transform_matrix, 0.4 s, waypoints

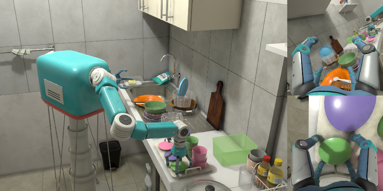R 140 -674 26, 1 0 -100, 47 -88 0, 96, tips 0 -54 123, 55 0 123, 0 55 123, -54 0 123. L 462 52 229, 17 -97 18, -96 -13 25, 109, tips 0 62 123, 61 0 123, 0 -61 124, -61 0 123. Base. Camera -841 -1371 921, 66 64 -39, 69 -72 0
right matrix: 0.883 0.469 0.011 0.140 0.469 -0.883 0.001 -0.674 0.010 0.004 -1.000 0.026; gripper: 0.096; thumb: 0.000 -0.054 0.123; index: 0.055 0.000 0.123; middle: 0.000 0.055 0.123; ring: -0.054 0.000 0.123
left matrix: 0.219 -0.960 0.174 0.462 0.217 -0.126 -0.968 0.052 0.951 0.249 0.181 0.229; gripper: 0.109; thumb: 0.000 0.062 0.123; index: 0.061 0.000 0.123; middle: 0.000 -0.061 0.124; ring: -0.061 0.000 0.123
base: 0.000 0.000 0.000

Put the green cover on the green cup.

right matrix: 0.884 0.468 0.011 0.140 0.468 -0.884 0.002 -0.674 0.011 0.004 -1.000 0.027; gripper: 0.082; thumb: 0.000 -0.050 0.123; index: 0.043 0.000 0.123; middle: 0.000 0.044 0.123; ring: -0.041 0.000 0.123
left matrix: 0.219 -0.960 0.174 0.462 0.217 -0.126 -0.968 0.051 0.951 0.250 0.181 0.229; middle: 0.000 -0.061 0.123; ring: -0.062 0.000 0.123
